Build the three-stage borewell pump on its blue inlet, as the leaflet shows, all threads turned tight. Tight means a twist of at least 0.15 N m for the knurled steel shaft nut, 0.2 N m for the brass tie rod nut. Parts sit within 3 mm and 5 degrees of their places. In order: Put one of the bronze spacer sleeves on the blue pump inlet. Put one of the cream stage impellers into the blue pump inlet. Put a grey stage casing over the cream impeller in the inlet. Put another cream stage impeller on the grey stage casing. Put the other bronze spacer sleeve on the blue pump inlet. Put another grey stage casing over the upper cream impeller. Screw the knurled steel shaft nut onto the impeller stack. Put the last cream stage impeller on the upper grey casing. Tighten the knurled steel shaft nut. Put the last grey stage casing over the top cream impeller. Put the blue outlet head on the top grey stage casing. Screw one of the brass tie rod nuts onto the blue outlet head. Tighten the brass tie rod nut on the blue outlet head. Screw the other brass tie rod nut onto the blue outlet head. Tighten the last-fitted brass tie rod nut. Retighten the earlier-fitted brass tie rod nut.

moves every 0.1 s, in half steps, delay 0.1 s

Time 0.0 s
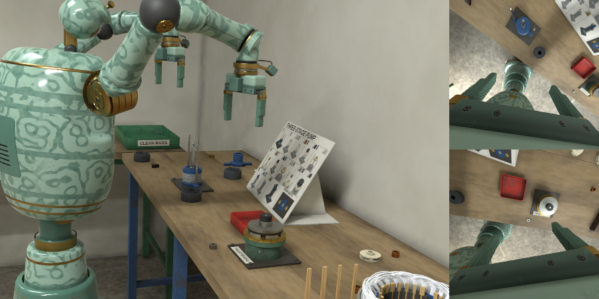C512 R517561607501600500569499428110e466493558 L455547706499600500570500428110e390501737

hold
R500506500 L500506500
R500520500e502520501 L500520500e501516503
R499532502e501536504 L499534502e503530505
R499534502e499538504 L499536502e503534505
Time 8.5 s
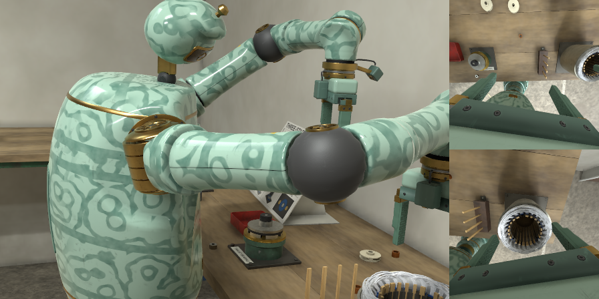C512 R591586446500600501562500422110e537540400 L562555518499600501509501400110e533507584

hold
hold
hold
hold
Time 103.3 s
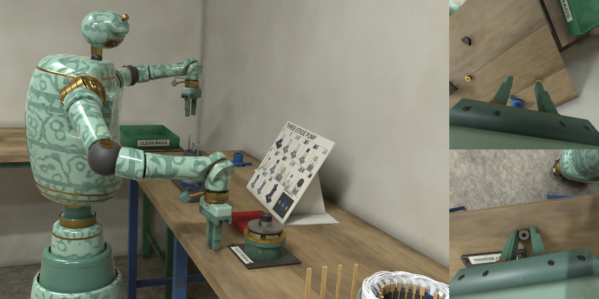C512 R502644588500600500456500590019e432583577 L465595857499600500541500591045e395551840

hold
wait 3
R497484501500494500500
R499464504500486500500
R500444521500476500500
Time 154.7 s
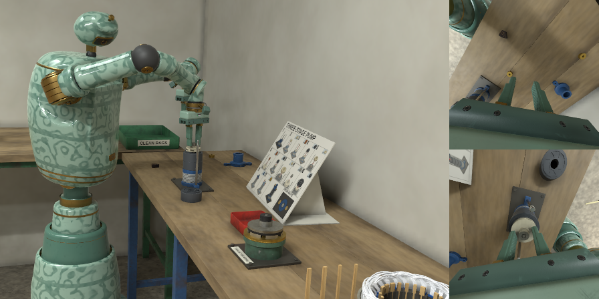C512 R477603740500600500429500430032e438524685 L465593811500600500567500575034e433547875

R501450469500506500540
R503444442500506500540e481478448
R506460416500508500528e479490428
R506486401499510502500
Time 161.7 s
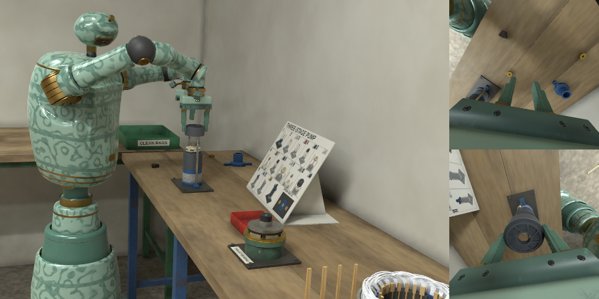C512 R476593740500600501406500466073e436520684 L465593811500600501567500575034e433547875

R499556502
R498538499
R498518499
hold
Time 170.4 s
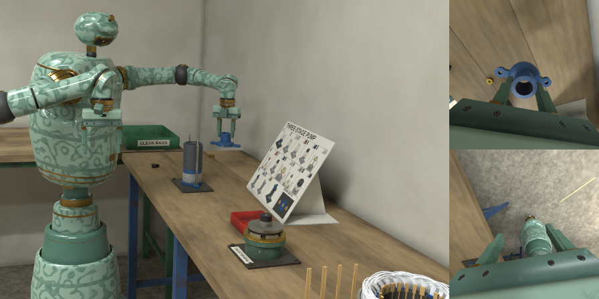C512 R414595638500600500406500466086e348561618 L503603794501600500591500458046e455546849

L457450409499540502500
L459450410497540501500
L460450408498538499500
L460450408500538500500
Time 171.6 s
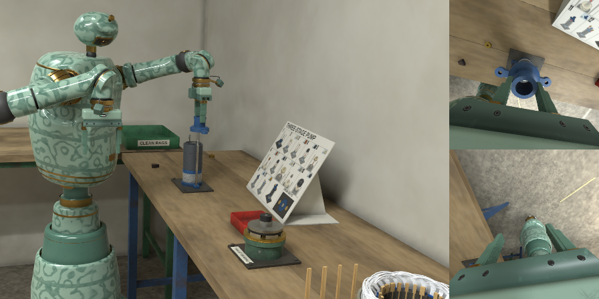C512 R414595637501600500406501466086e348561618 L480583744500600500538500408046e461531814

hold
hold
hold
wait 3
L489502494502502501500
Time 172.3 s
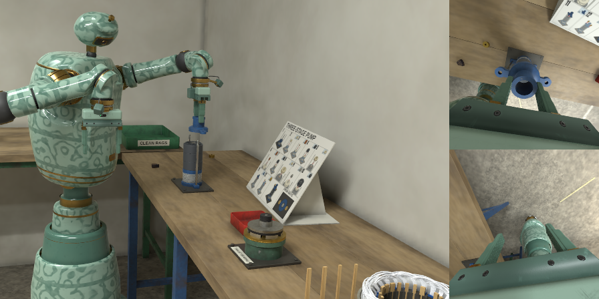C512 R414595638501600500406501466086e348561618 L480583743500600499538499407046e461531814

L481508488
L479514487
L482520490500502500500
L489522494
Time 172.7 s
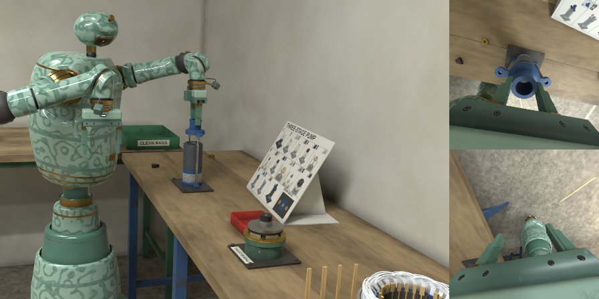C512 R414595637501600500406501466086e348561618 L476587741500600500536500407046e462533812

L496524499
L497524501
L499524502
L499520502
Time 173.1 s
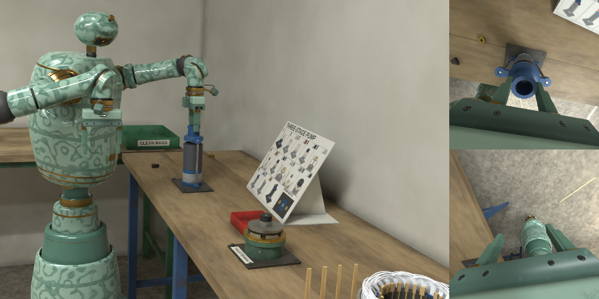C512 R414595638501600500406501466086e348561618 L476593740500600500536500407046e463536812

L497518501
L498508499
hold
hold
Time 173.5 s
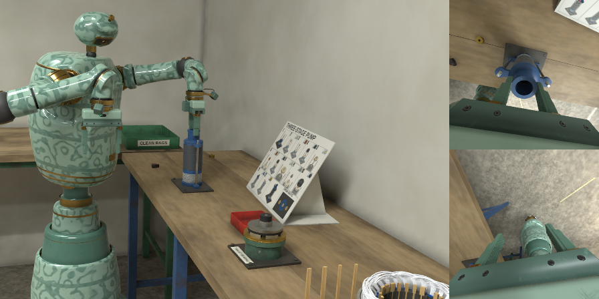C512 R414595638501600500406501466086e348561618 L476595740500600500536500407046e463538812

L500504500502500501513
hold
hold
hold
L497498501
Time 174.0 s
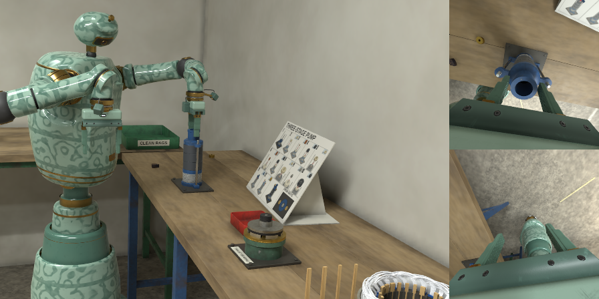C512 R414595638501600500406501466086e348561618 L476596740500600501536501407059e463538811

hold
hold
hold
L499482502
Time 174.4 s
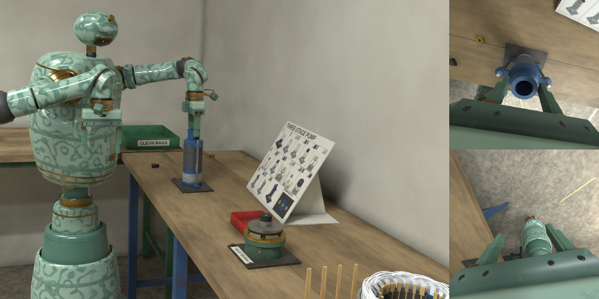C512 R414595638501600500406501466086e348561618 L476596740500600501536501407059e463538811

L499466502498498499500
L500456506498494499500
L497458516500488500489
L496472534500474500500e497496535
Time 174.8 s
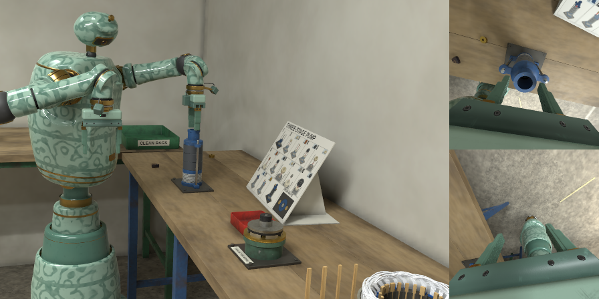C512 R414595638501600500406501466086e348561618 L476587742500600500540500408048e462533813

L492490552500460500500
L492498560500452500500
L492502560500450500500
L492514558502454501500
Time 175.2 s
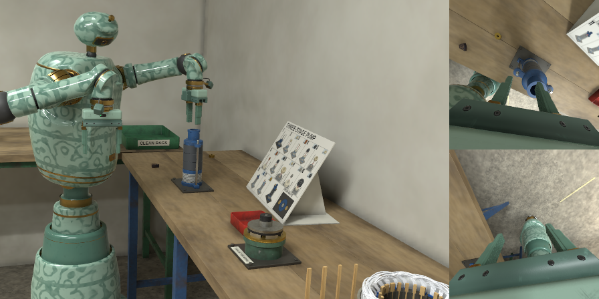C512 R414595638501600500406501466086e348561618 L474587756501600500572499430048e461535826

L490532558501454503500
L490554560499454502500
L492572560500452500500
L492580560500452500500
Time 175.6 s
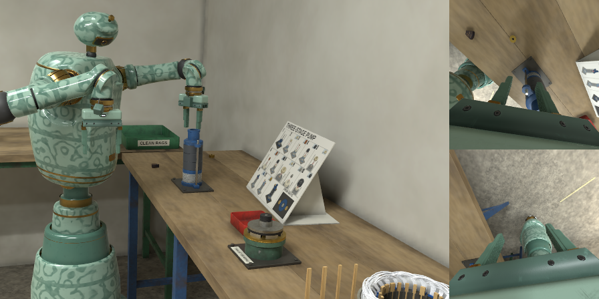C512 R414595638501600500406501466086e348561618 L473597767500600500589500455048e460543838

L492580560500452500500
L491578562502452501500
L489580562502452501500
L490582558500454500500
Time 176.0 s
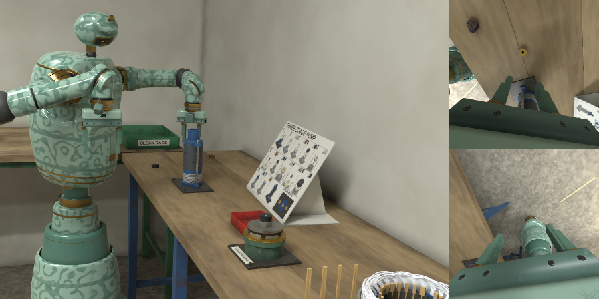C512 R414595638501600500406501466086e348561618 L471615780500600501600500491048e455555851

L492582552500458500500
L494578540500468500500
L497568524500480500500
L499546510
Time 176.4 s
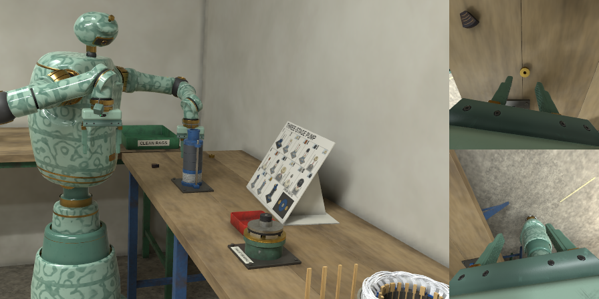C512 R414595638501600500406501466086e348561618 L470634789499600500599501516048e450564857

L499526504
L500510500
L498502499
hold
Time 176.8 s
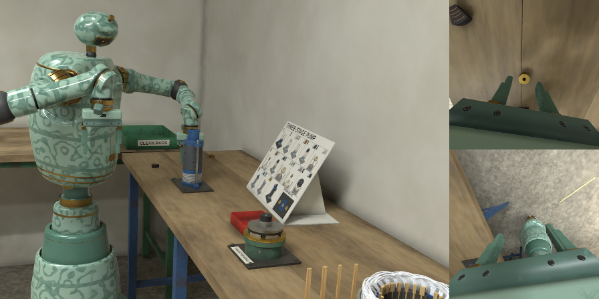C512 R414595638501600500406501466086e348561618 L470636789499600500599501516048e450566857

hold
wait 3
L500508500
L501518498
L503528499501500498500
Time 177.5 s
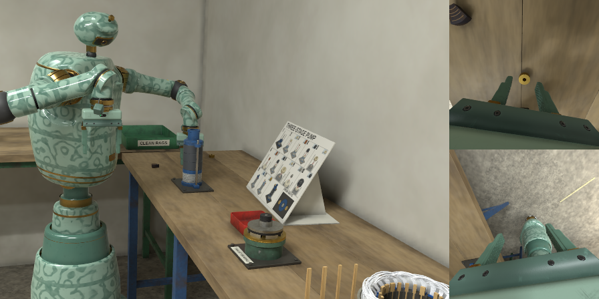C512 R414595638501600500406501466086e348561618 L470638789499600500599501516048e450567857

L503532499
L499530497
L499522497
L500510500
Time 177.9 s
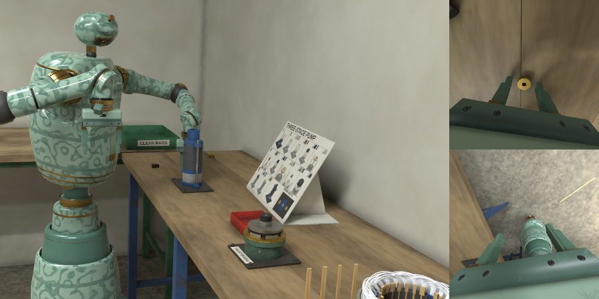C512 R414595638501600500406501466086e348561618 L470644788500600501599500516048e450570855

L499502502
hold
L500498500500500500460
L500498500500500500460
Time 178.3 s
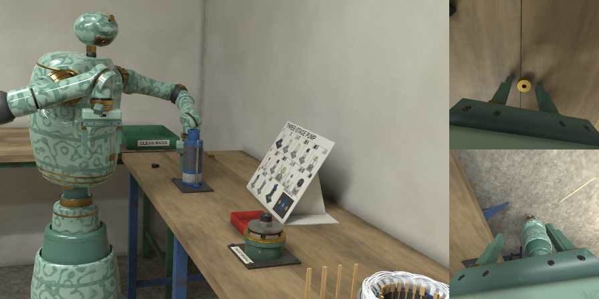C512 R414595638501600500406501466086e348561618 L470644789500600501599500516023e450571856

L500500500500500500466
hold
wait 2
L500490500500488500500
L500476500500474500500
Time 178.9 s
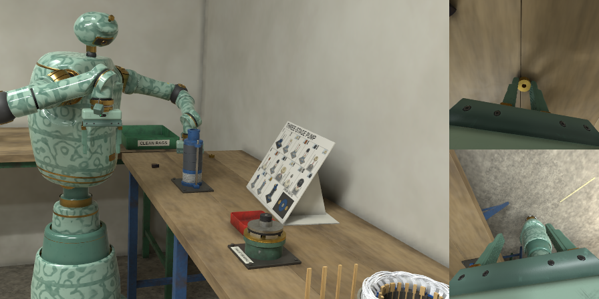C512 R414595638501600500406501466086e348561618 L470644789500600501599500517023e450571856

L501456496500454500500
L501440490500434500500
L502430482500420500500
L504426474500410500500
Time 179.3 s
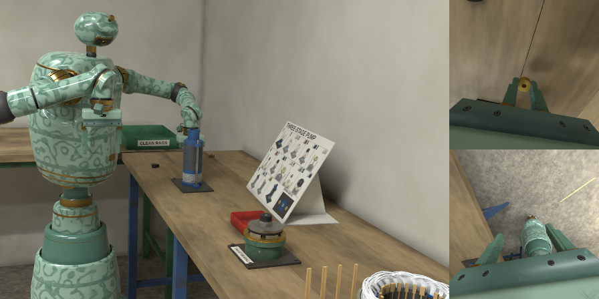C512 R414595638501600500406501466086e348561618 L470634787500600500584500554023e450568856

L507424464500406500500
L509426459500406500500
L509426457500406500500
L508428454500406500500
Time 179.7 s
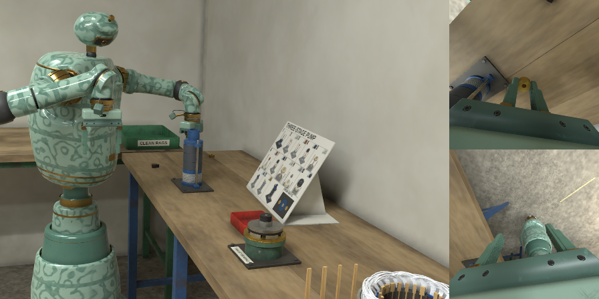C512 R414595638501600500406501466086e348561618 L472617779500600500529500596023e455565848

L508428454500406500500
L510426455500406500500
L508428454500408500500
L509430452500406500500
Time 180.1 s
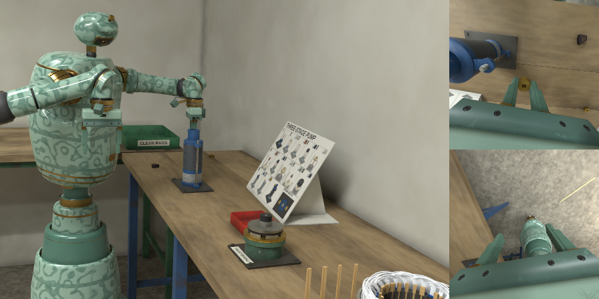C512 R414595638501600500406501466086e348561618 L474601769500600500459500591023e460560837

L510436449500406500500e518464443
L512444441500406500500e515456438
L513454433498406499500e513462433
L513468426498406499500e510470430
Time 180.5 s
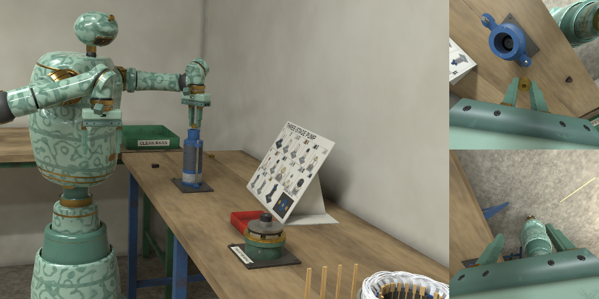C512 R414595638501600500406501466086e348561618 L476588757499600500410499543023e464552824

L514482423499406497500e506482420
L515492419501406498500e501488416
L515498419498408499500e498496420
L516502423498412499500e494506420
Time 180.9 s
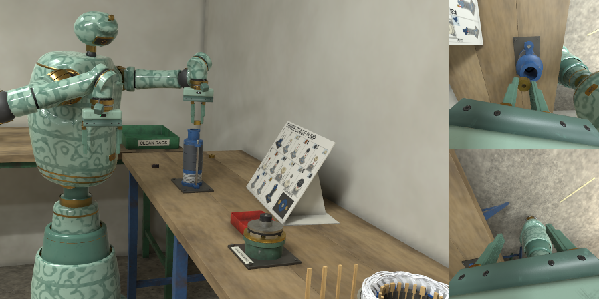C512 R414595638501600500406501466086e348561618 L480585737499600500406499465023e464549806

L513508439499426497500
L507512456499444497500
L504514474498464499500
L502512488498480499500
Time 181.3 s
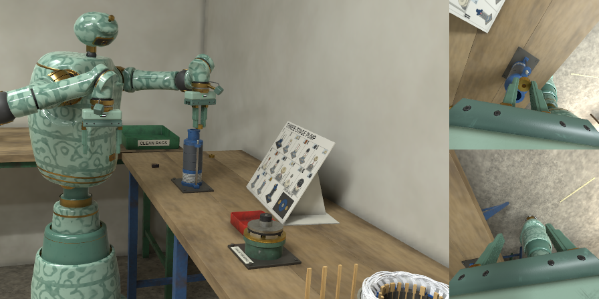C512 R414595637501600500406501466086e348561618 L481587727500600500428500430023e462551795

hold
L500500500
L499498502500500500500
hold
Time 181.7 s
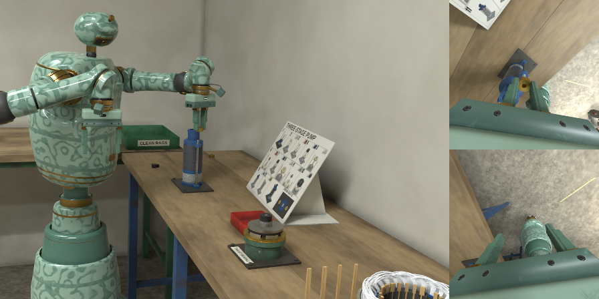C512 R414595638501600500406501466086e348561618 L482588726500600500433500426023e462552794

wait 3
L497512501
L495524503
L494528505
L497526503
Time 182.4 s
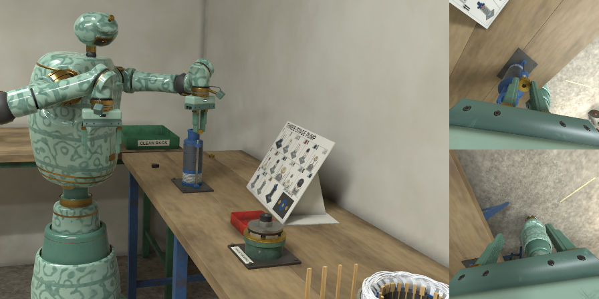C512 R414595638501600500406501466086e348561618 L481591727500600500433500426023e463555795

L497528501
L497526501
L497524501
L498520499
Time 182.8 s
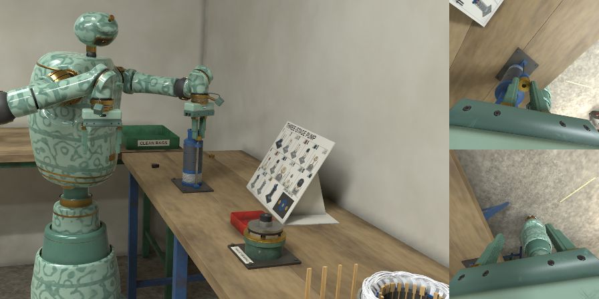C512 R414595638501600500406501466086e348561618 L481598727500600500433500426023e463560796

L500512500
hold
hold
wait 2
L500502500499508502500
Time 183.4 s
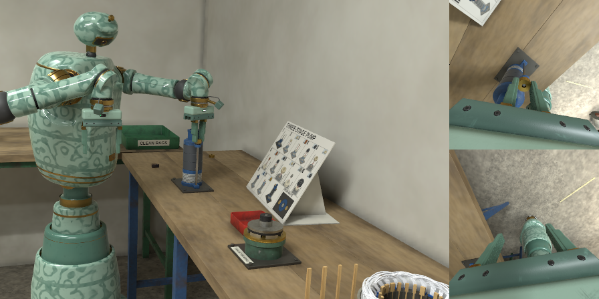C512 R414595638501600500406501466086e348561618 L481599727500600500433500426023e463560796

L500500500500546500500
L500500500500588500500
L500500500500606500500
L500500500500610500500
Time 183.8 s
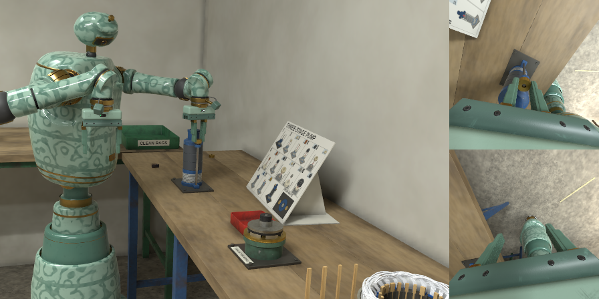C512 R414595638501600500406501466086e348561618 L481599727499600499407499462023e463557797

L500500500500612500500
L500500500500612500500
L500500500500610500500
L500500500498610499500e501488504
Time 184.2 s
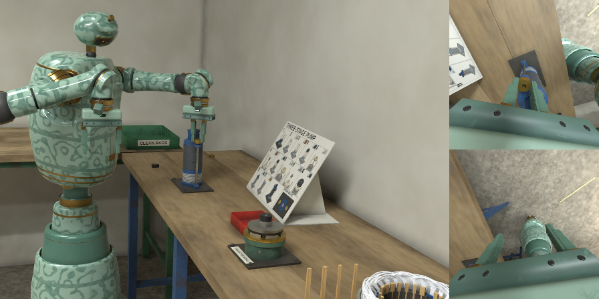C512 R414595638501600500406501466086e348561618 L481599727499600500410499544023e463551797

L500500500498612499500
L500500500500610500500
L500500500498610499500
L500500500498612499500
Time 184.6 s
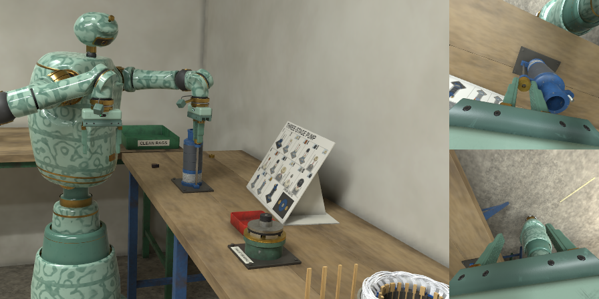C512 R414594638501600500406501466086e348561618 L481599727499600500482500598023e463548797

L500500500498612499500
L500500500498610499500
L501500498498610499500
L501500498498610499500
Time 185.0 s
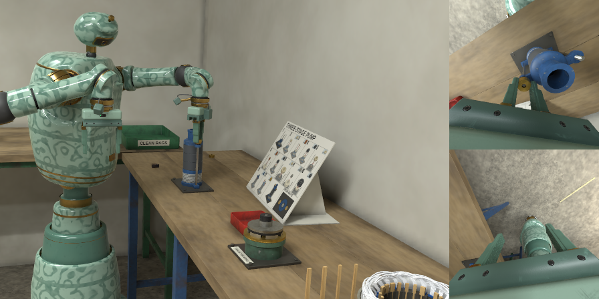C512 R414595638501600500406501466086e348561618 L481599727499600501561500579023e462544797

L501500498498610499500e499496504
L501498498498612499500
L501498498497612501500
L501498498497610501500
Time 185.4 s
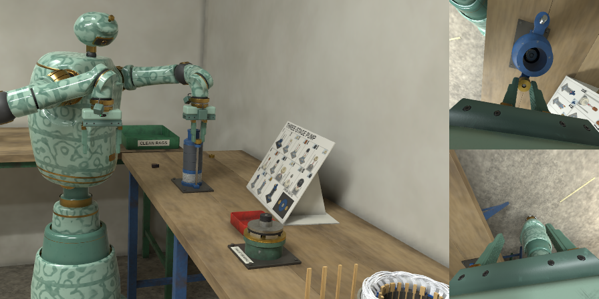C512 R414595638501600500406501466086e348561618 L481599727499600501598501518023e462541797

L501498498497610501500
L499498497497612501500
L499498497497612501500
L499498497498612499500
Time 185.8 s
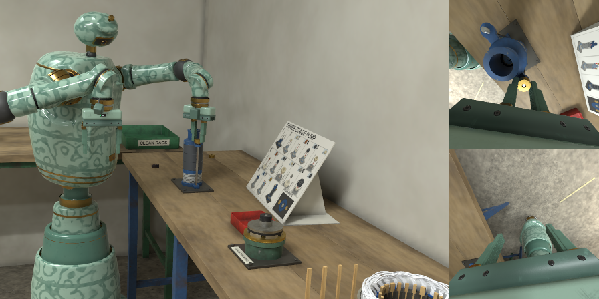C512 R414595638501600500406501466086e348561618 L481599727499600501580501440023e461538797

L498498499498610499500
L498498499497610501500
L498498499497612501500
L498498499498604499510
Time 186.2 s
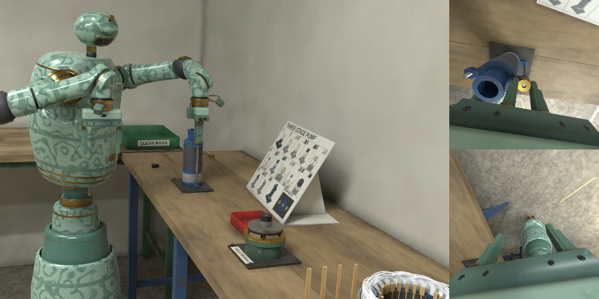C512 R414595638501600500406501466086e348561618 L481599727499600500509500400023e461536796

L498498499498564499506
L500498500500522500500
L502500501500504500500
L500500500500492500500
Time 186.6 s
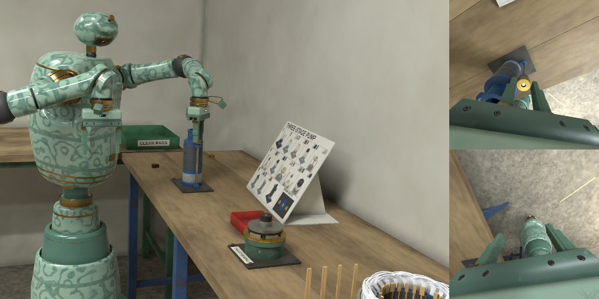C512 R414595638501600500406501466086e348561618 L481599727499600500469500405029e461535796

L499500502500454500500
L499498502500412500500e504512501
L499498502500394500500
L498500499500390500500
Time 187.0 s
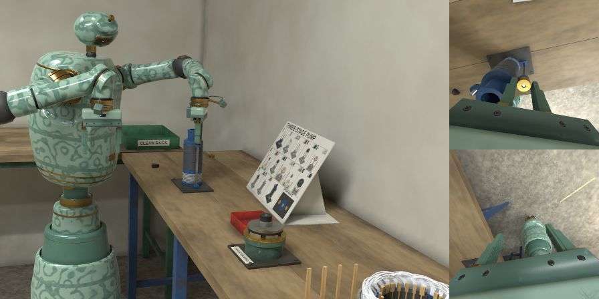C512 R414595638501600500406501466086e348561618 L481599727499600500513500401029e461537797

L498500499500390500500
L500498500500390500500
L499500502500390500500
L499500502500390500500
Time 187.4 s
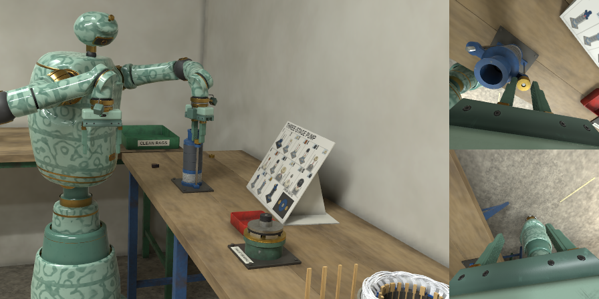C512 R414595638501600500406501466086e348561618 L481599727499600500582501443029e462539797

L498500499500390500500
L498498499500390500500e504518501
L500498500500390500500
L499500502500390500500
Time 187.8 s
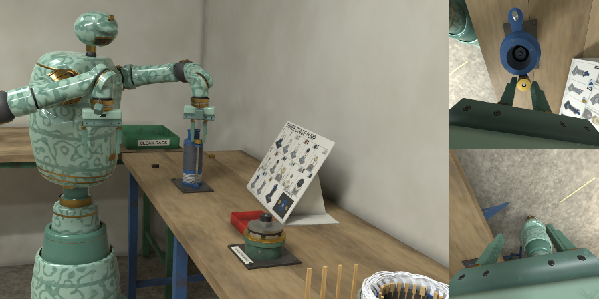C512 R414595638501600500406501466086e348561618 L481599727499600500598501522029e462542797

L500500500500390500500
L498500499502390501500
L498500499502390501500
L499500502500390500500
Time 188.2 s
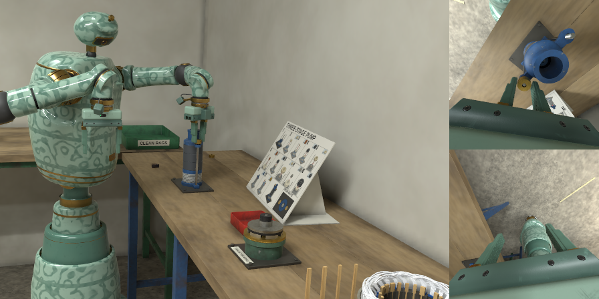C512 R414595638501600500406501466086e348561618 L481599727499600500550500587029e463545797

L499498502500390500500
L499498502500390500500e502522501
L498500499500390500500
L498502499500390500500
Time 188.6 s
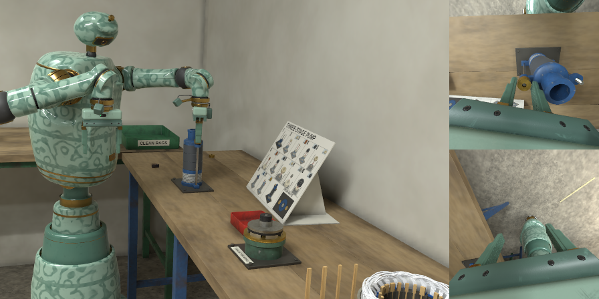C512 R414595638501600500406501466086e348561618 L481599727499600499469500595029e463549798

L500500500502390501500
L500498500502390501500
L500498500500390500500
L499500502500390500500
